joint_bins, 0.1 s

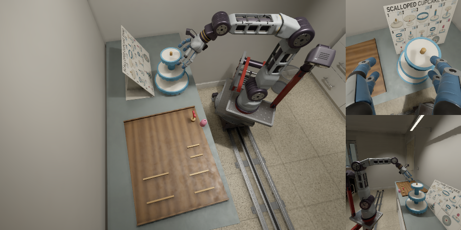R joints 66 -10 98 -3 51 96, 512 -468 313, 22 -62 -76, -95 -32 -1, 117, tips 18 -67 147, 18 66 147, -18 66 147, -18 -66 147. Torso joints 207. Base. Camera 1236 -211 1001, -46 -20 -87, -39 92 -1

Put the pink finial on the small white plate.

118 122 138 122 124 139 218 128 130 128 128 125 128 128 126 128 128 130 128 128 128 128 128
